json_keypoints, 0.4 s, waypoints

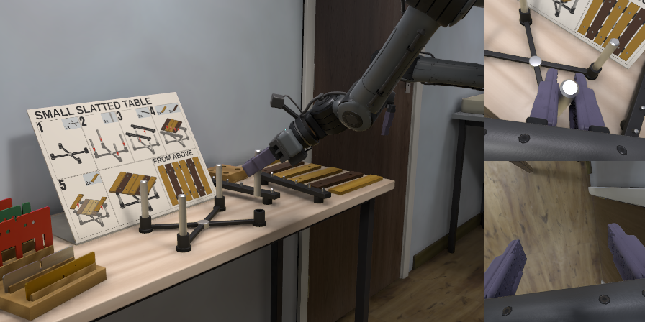R 394 -223 111, 14 8 -99, 96 -25 11, 94. L 444 451 127, 78 23 -58, 29 -96 0, 18. Base. Camera -108 1428 415, 49 -84 -24, -86 -51 0
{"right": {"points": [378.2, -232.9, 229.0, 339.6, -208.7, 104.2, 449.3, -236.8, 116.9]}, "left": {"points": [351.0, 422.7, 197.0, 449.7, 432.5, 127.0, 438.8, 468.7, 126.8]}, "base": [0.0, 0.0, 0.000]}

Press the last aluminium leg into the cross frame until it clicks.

{"right": {"points": [378.5, -233.1, 229.2, 339.9, -209.0, 104.4, 449.7, -237.1, 117.1]}, "left": {"points": [344.2, 428.4, 176.9, 439.9, 447.8, 106.5, 433.9, 466.9, 106.4]}}
